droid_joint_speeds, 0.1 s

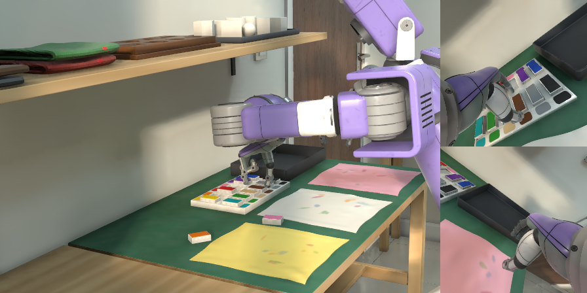R joints 138 100 -107 128 -112 57 -148, 434 -373 87, 0 0 -100, 100 5 0, 61, tips 15 9 125, 24 85 125, 6 85 125, -10 40 66. L joints 118 21 -96 112 45 -89 97, 511 -21 41, 0 0 -100, -100 -5 0, 33, tips 15 -14 124, 15 -79 125, 6 -45 63, -10 -43 55. Torso joints 316. Base. Camera -379 1435 544, 55 -80 -23, -83 -56 -3

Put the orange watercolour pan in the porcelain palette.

[-0.01, -0.01, -0.01, 0.01, -0.03, -0.01, 0.02, 0.36, 0.000, 0.000, 0.000, 0.000, 0.000, 0.000, 0.000, 0.000, 0.000, 0.000, 0.000, 0.000, 0.05, 0.37, 0.06, 0.35, 0.07, -0.25, 0.25, 0.66, 0.000, 0.000, 0.000, 0.000, -0.013, 0.000, 0.000, 0.000, 0.030, 0.000, 0.005, 0.025, 0.006, 0.000, 0.000, 0.00]
